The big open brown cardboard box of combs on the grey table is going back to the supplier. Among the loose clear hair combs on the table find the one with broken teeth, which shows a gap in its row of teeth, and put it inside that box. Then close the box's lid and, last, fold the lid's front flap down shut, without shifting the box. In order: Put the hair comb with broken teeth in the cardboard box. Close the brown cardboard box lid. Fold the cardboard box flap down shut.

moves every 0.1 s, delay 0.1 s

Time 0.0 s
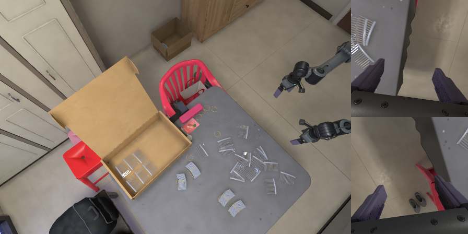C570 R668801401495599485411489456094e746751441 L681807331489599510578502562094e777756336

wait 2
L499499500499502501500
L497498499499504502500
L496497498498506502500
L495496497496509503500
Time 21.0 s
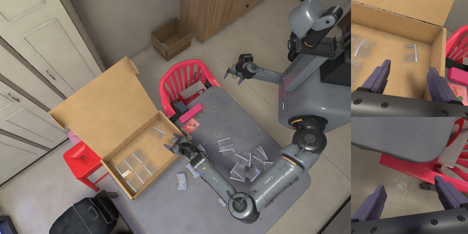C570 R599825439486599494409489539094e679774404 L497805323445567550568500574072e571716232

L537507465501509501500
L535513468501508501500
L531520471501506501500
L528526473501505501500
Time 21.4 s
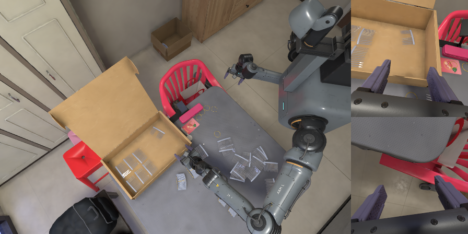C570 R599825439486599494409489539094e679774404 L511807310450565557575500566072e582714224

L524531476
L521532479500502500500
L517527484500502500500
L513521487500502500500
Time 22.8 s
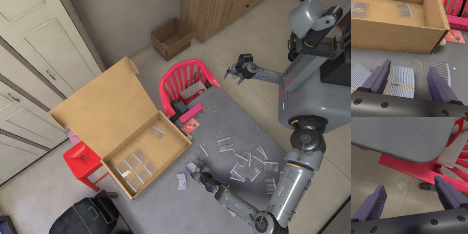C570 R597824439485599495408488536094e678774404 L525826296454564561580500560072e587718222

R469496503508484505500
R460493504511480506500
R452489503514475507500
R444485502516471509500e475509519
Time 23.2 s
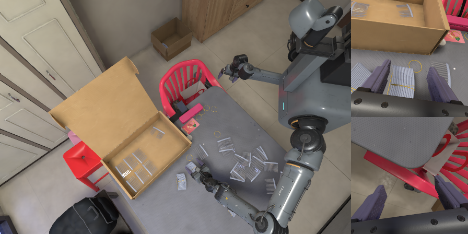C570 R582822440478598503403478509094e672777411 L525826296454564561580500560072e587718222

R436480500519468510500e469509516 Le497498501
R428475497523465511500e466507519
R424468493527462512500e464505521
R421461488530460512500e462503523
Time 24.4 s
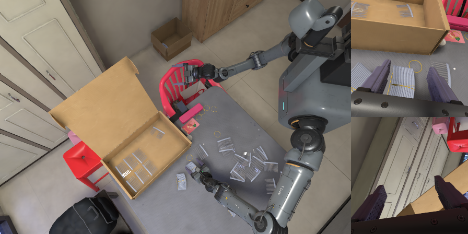C570 R493771414407535511516565426094e620770448 L525826296454564561580500560072e587718223

R471477462551467514500e466468533
R477487469550468513500e470464534
R483496480548471512500e474463531
R487503490545473511500e479463529
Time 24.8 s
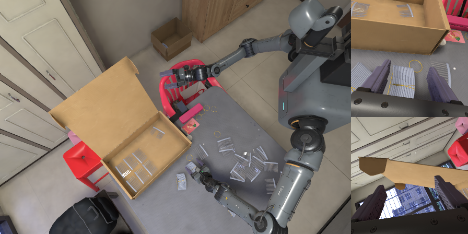C570 R480763399403518483518598502094e606756461 L525826296454564561580500560072e587718223

R491509500543475510500e482462527
R494512511540478508500e486462525
R496514520537480506500e490464523
R497514527533482505500e493467520
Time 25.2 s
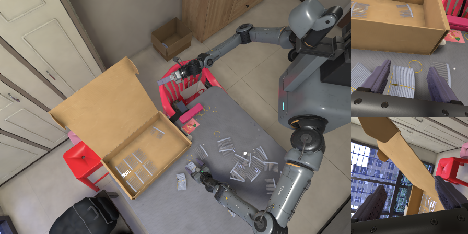C570 R476767401410523462493577563094e600739472 L525826296454564561580500560072e587718223

R499513532529484504500e496469518
R501511534525486503500e498471516
R502509535522488502500e500474514
R503507533518491501500e500478511
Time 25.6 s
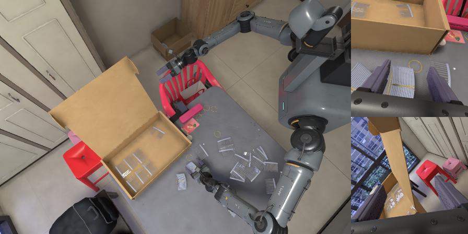C570 R476772415419536454472544585094e599727479 L525826296454564561580500560072e587718223

R503505529515493500500
R503504524512494500500
R502503519508495500500
R502502513505497500500
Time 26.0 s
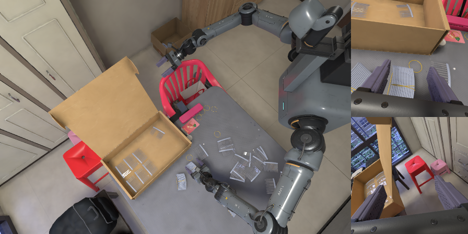C570 R478774427423545455462525589094e600721482 L525826296454564561580500560072e587718223

R501500506
R500500502501500499500
hold
R500500500500500500500
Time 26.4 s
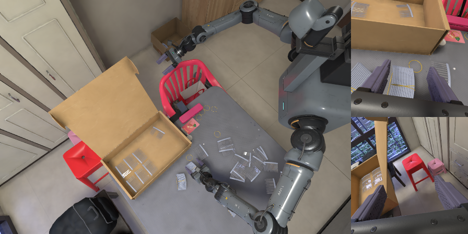C570 R478775430424547455460522589094e600720483 L525826296454564561580500560072e587718223

hold
L501502498
L501508494500501500500
L502515492
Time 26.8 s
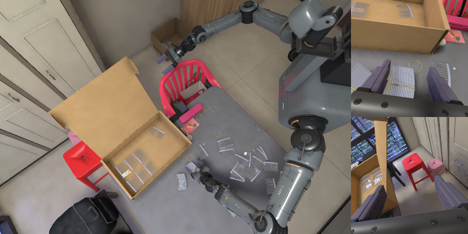C570 R478775430424547455460522589094e600720483 L525827295454564561580500560072e586718223

L501522494
L500524497
R500500500 L500521500
L500514500
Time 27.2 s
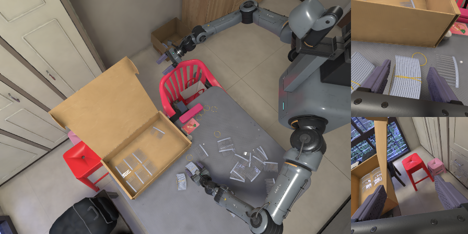C570 R478775430424547455460522589094e600720483 L526836293455564562581500559072e584725226

L500507499
L500502499
hold
L500499500500500500476
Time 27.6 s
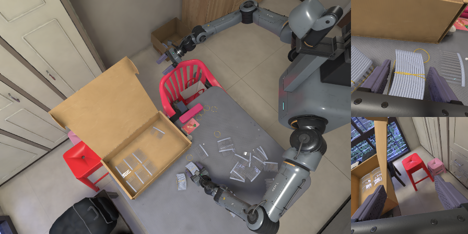C570 R478775429424547455460522589094e600720483 L526839293455564562581500559072e584726227

hold
L500500500
hold
hold
hold
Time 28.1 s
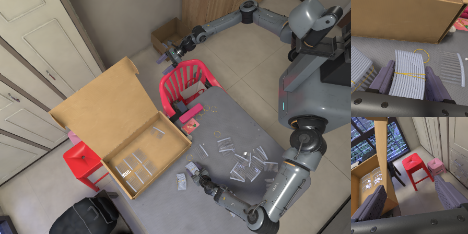C570 R478775429424547455460522589094e600720483 L526838293455564562581500559052e584726227

hold
hold
hold
hold
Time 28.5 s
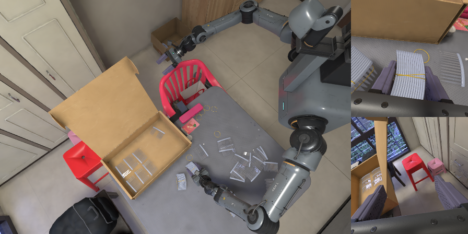C570 R478775429424547455460522589094e600720483 L526838293455564562581500559051e584726227

L504499496500501500500
L509497491
L512497487
L512499486
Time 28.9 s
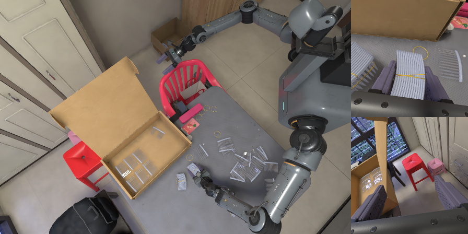C570 R478775429424547455460522589094e600720483 L529838290455564562581500559051e586724225

L510501489
L507502493
L504502496
L501501498500500500520
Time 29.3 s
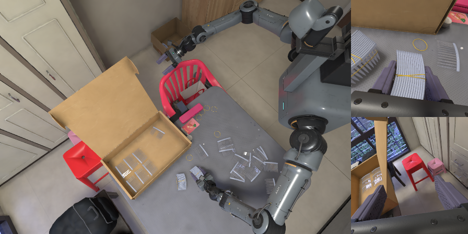C570 R478775429424547455460522589094e600720483 L532838286455564562581500559051e588724224

hold
hold
hold
hold
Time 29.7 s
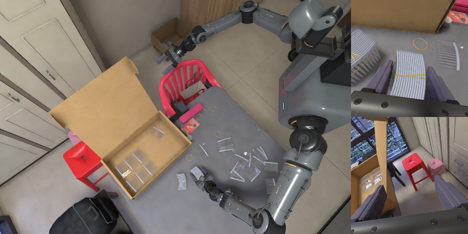C570 R478775429424547455460522589094e600720483 L532838286455564562581500559071e588724224

L500500500
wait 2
L501490500500501500500
L500478500500502501500
L496468498500506501500
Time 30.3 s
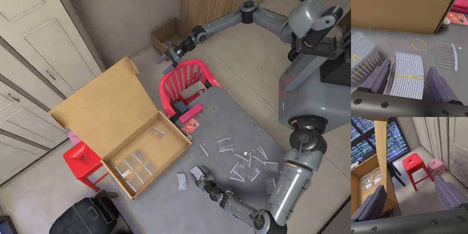C570 R478775430424547455460522589094e600720483 L532834286456564563582500557071e589720222

L492466496500510500500
L484477493500513499500
L477491491500515499500
L473500490500517500500
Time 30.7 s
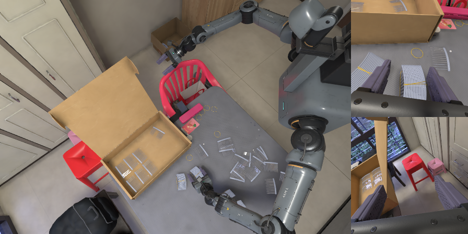C570 R478775429424547455460522589094e600720483 L526824283468564570591500542071e589714220

L473503489500517500500
L474504488500516500500
L475503489500515500500
L480503492500512500500
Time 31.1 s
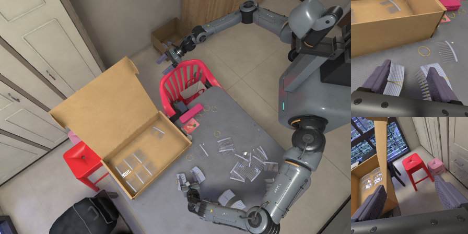C570 R478775429424547455460522589094e600720483 L515825278486564576598500518071e577719229

L486502494500508500500
L494501497499504500500
L498500499
hold
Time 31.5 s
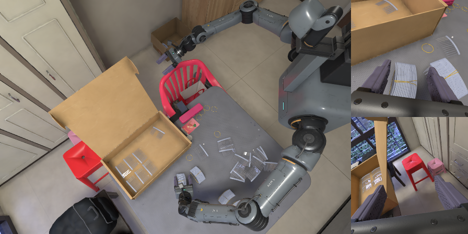C570 R478775429424547455460522589094e600720483 L511826276492564576599500510071e573720233

hold
L499508499500499500500
L498515499501498500500
L499521500501498499500
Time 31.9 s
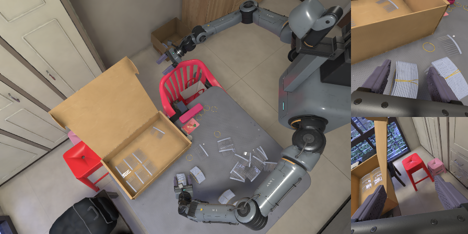C570 R478775429424547455460522589094e600720483 L510829276491564576599500512071e572723235

L499524500
L499522500
L500516500
L500508499
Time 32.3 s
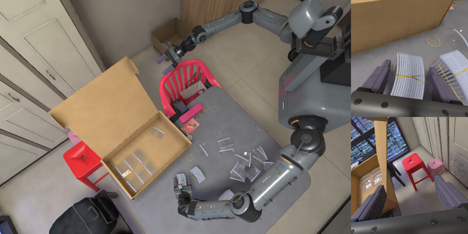C570 R478775430424547455460522589094e600720483 L510838276491564576599499512071e571732240

hold
hold
L500500500499500500477
hold
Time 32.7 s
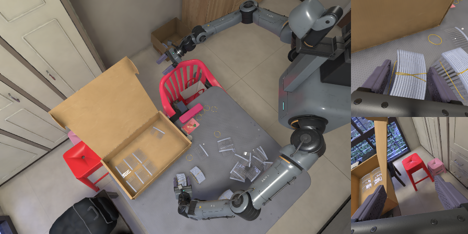C570 R478775429424547455460522589094e600720483 L510839276491564576599499512071e571732241

hold
hold
hold
hold
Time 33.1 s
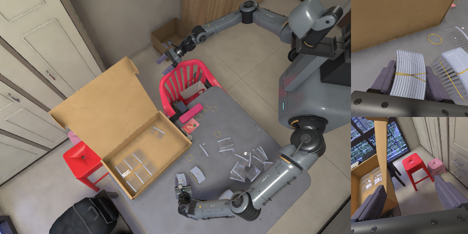C570 R478775429424547455460522589094e600720483 L510839276491565576599499512052e571732240

hold
hold
L503498496501500501500
L508497492
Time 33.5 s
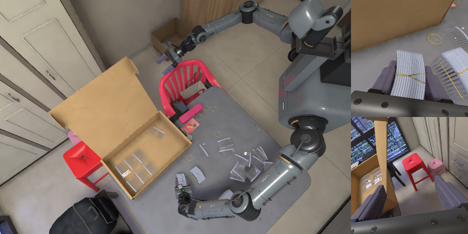C570 R478775430424547455460522589094e600720483 L510838275491564576599500512052e571732240

L512497487
L513499486
L510501489
L507502493
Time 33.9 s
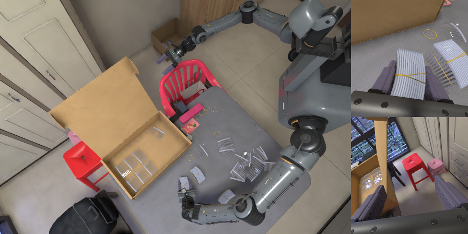C570 R478775429424547455460522589094e600720483 L515838270490564576599500513051e574730236

L504501496
L502501497500500500520
hold
hold
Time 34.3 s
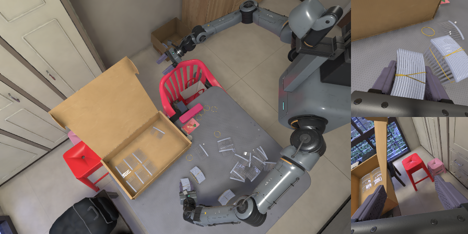C570 R478775430424547455460522589094e600720483 L516838269490564576599500513057e575730236

L501501500
hold
hold
hold
hold
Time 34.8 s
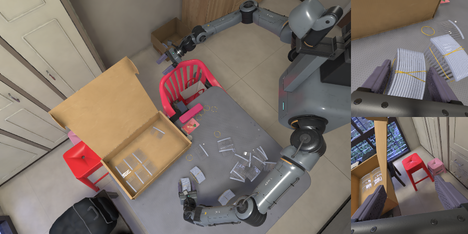C570 R478775429424547455460522589094e600720483 L516838269490564576599500513071e575731236

R491500490500500500464 L499493500499498500500
R481500479 L498485500499496500497
R471500468 L495475497499493500500
R466500463 L494469498500491500500
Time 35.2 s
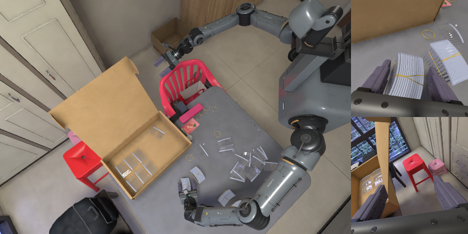C570 R471775422424547454460522589076e593722476 L515832269485565575598501519071e577724231

R464500461 L492468499500489500500
R464500461 L489469499500487500489
R468501466 L488472499501487500500
R472500472 L487475499501488500494
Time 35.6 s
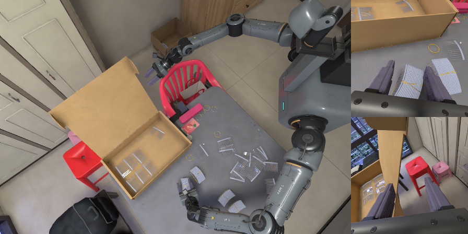C570 R455775405424547454460522589058e578723458 L511819268472565571593501536057e585714223

R477500478 L486477500500488500500
R481499481500500500478 L486478500500487500494
R494494482502498502500 L486479499500487500500
R507488482505497504500 L486481498500487500493
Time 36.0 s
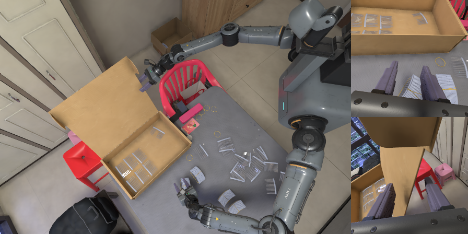C570 R448774395425547454459521589054e572722446 L505809268459565564584501554045e590709219

R518485480508496505500 L486482499501487500500
R524483472509494507500 L485482499501487500493
R529484466511492508500 L484482497500487500500
R533486464512492508500e504489515 L485483497500488500492
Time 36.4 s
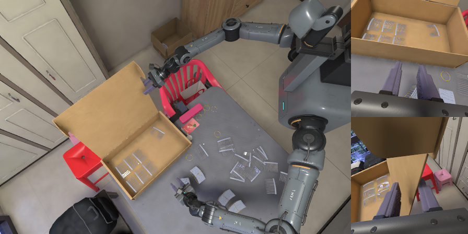C570 R458767385424546454450504587036e575719454 L498801267447564555572500569031e593707217

R535491464512492509500e503491511 L485483499500488501500
R535497464512492509500 L485484498500487500493
R534502466512492508500 L485483498500487500500
R531506468511492508500 L485483498500487500493
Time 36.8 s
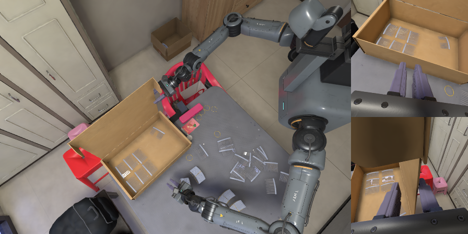C570 R473765369423544453441481579036e576716457 L492794266437564544557500582016e594705216

R528509472511492509500 L485483498500487500500
R525511474512492509500 L485483498500488500500
R523513475512492509500 L486484498500488500500
R523516474512492509500 L487485498500489500491
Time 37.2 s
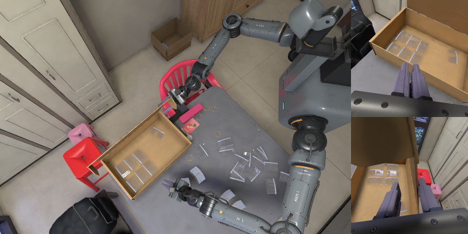C570 R483769358423543452437462568036e575717456 L486787266431564533543500590009e594704216

R524523473512492509500 L490489499500492500500
R525528471512492509500 L493493499499494500500
R523531474511493508500
R520532478511494508500 L500502499
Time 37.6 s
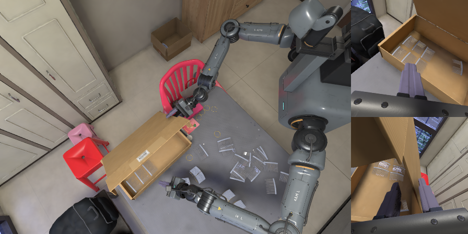C570 R495781345423541450436441550036e572721447 L482783265427564524532501595000e593704217

R517531482510495508500 L503508497
R514528485509495507500 L505513495
R513526492508495506500 L506518494e497501501
R515525498507496505500 L506524493
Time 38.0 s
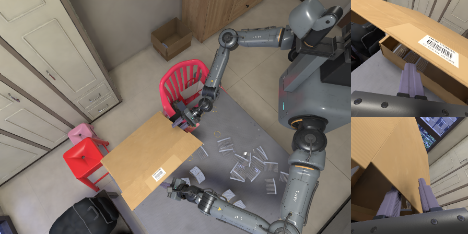C570 R501794339423540450440428535036e571726439 L484788263428565524532501595000e592704217

R519525503507496505500 L507532493
R521524508507496505500 L509540491
R521517512505497503500 L508544492
R517509513502499502500 L507546493
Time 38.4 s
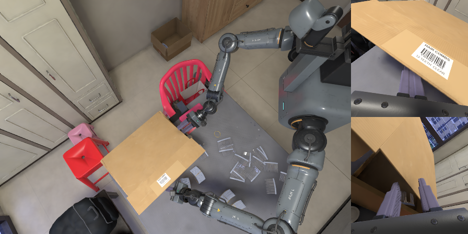C570 R509803341423539450443422525036e572729438 L487802260428565524532501595000e590707218

R509503509 L505545495
L504541496
L502533498
L501526499
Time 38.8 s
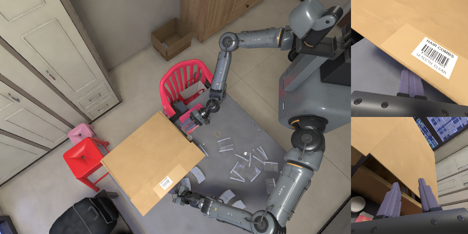C570 R513804344423539450444421525036e573729440 L489823258427564524532501595000e584718224

L500519500e491510509
L500513500
L499507500
L500506500
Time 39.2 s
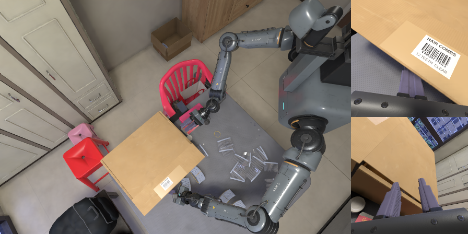C570 R512804344423539450444421525036e573729440 L489829258427564524532501595000e581722227

L499505500
R500500499500500499500 L500504499
R496501496500500497500 L507499492
R491503492500501495500 L515493485
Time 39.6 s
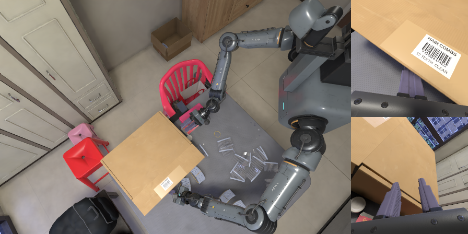C570 R512804344423540450443421525036e573729440 L489831257427564525532500595000e581723228

R486506486500503492500 L519483482
R482507483500504489500 L519473486
R479507483500504488500 L514464498
R481507484500504489500 L507462512
